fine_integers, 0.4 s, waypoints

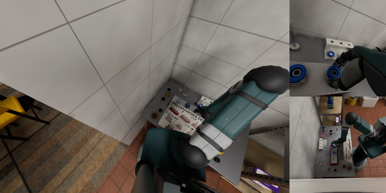R 434 -190 132, 19 22 -96, 59 -80 -7, 33, tips 15 22 124, 24 70 125, 7 70 125. Base. Camera 5 189 931, 49 12 -86, 24 -97 0
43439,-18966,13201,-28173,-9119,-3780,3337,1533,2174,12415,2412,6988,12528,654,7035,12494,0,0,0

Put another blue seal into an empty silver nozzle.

43434,-18922,13185,-28209,-9082,-3767,4659,1513,1384,12439,2404,7809,12549,655,7858,12512,7,0,0
